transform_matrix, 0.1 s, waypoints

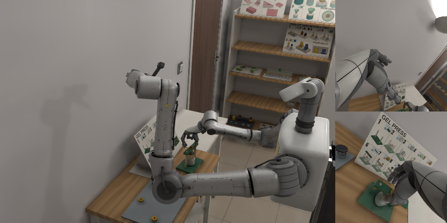R 637 -429 164, 0 1 -100, 100 -7 0, 39, tips 14 24 134, 26 78 136, 7 78 135, -11 43 71. L 651 108 767, -4 -89 -45, -98 13 -16, 104, tips 9 10 133, 25 -112 135, 7 -113 135, -11 -113 131. Base. Camera 102 1242 1252, 34 -83 -44, -92 -39 3
right matrix: 0.066 0.998 0.002 0.637 0.998 -0.066 0.008 -0.429 0.009 0.001 -1.000 0.164; gripper: 0.039; thumb: 0.014 0.024 0.134; index: 0.026 0.078 0.136; middle: 0.007 0.078 0.135; ring: -0.011 0.043 0.071
left matrix: -0.196 -0.980 -0.044 0.651 -0.435 0.127 -0.892 0.108 0.879 -0.155 -0.451 0.767; gripper: 0.104; thumb: 0.009 0.010 0.133; index: 0.025 -0.112 0.135; middle: 0.007 -0.113 0.135; ring: -0.011 -0.113 0.131
base: 0.000 0.000 0.000

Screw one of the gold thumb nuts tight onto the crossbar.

right matrix: -0.184 0.983 0.000 0.641 0.983 0.184 0.005 -0.333 0.005 0.001 -1.000 0.172; index: 0.026 0.078 0.135; middle: 0.007 0.079 0.135
left matrix: -0.196 -0.980 -0.044 0.651 -0.434 0.127 -0.892 0.109 0.879 -0.156 -0.450 0.767
